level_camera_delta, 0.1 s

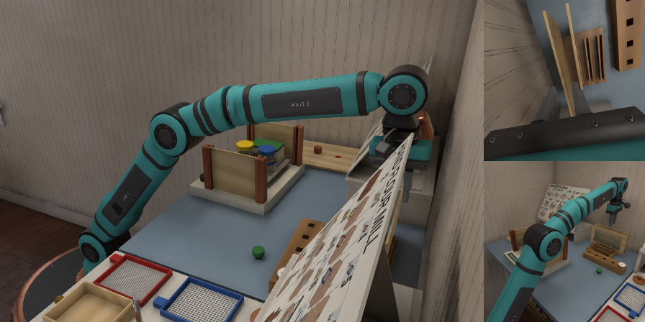R 315 430 713, 7 100 -3, -88 7 46, 27. Base. Camera 616, -1 44 90, 100 2 0

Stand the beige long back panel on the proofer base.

R500523500 B500500500
